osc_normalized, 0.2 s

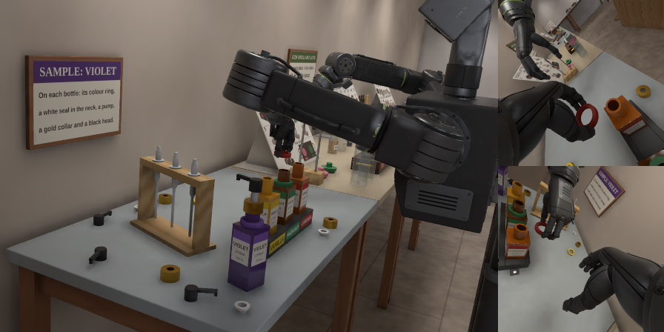R 460 -258 1032, 0 0 -100, 75 66 0, 63, tips 12 2 105, 17 77 105, 3 77 106, -10 78 102, -23 75 92. L 447 -99 984, 1 0 -100, -4 100 0, 37, tips 12 -13 104, 20 -63 105, 5 -62 105, -8 -35 48, -18 -35 43. Base. Camera -18 1077 1249, 41 -88 -24, -89 -44 9

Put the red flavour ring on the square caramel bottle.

[0.000, 0.000, 0.000, 0.000, 0.000, 0.000, -0.55, 0.000, 0.000, 0.000, 0.000, 0.000, 0.000, 0.000, 0.000, 0.000, 0.000, 0.000, 0.000, 0.000, 0.000, 0.000, -0.146, 0.015, 0.042, -0.006, -0.002, -0.024, 0.45, 0.000, 0.000, 0.000, 0.000, 0.000, 0.000, 0.000, 0.000, 0.000, -0.006, -0.005, -0.006, 0.000, 0.000, 0.000, 0.000, 0.000, 0.000]
